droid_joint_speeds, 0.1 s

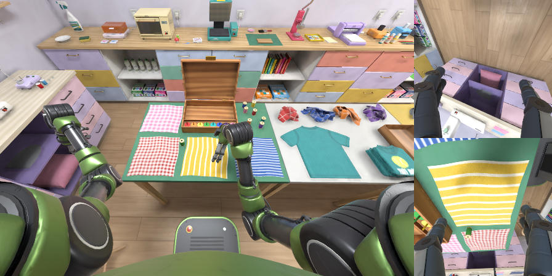R joints -19 6 132 -1 -93 -153, 476 -44 925, 3 30 -95, -100 3 -2, 126, tips 0 -75 146, 12 74 147, -12 74 147. L joints 41 37 77 -30 -115 -47, 531 686 892, 33 34 -88, -94 6 -33, 126, tips 0 75 145, 12 -74 147, -12 -74 147. Torso joints 538. Base. Head 0 55. Camera 106 2 1533, 57 0 -82, 0 -100 0

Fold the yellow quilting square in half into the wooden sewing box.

[-0.07, 0.19, 0.01, -0.50, -0.41, -0.39, 0.00, 0.000, 0.000, 0.000, 0.000, 0.000, 0.000, 0.000, 0.000, 0.000, 0.00, 0.00, 0.00, 0.00, 0.00, 0.00, 0.00, 0.000, 0.000, 0.000, 0.000, 0.000, 0.000, 0.000, 0.000, 0.000, 0.000, 0.000, 0.000, 0.00, 0.00, 0.00]
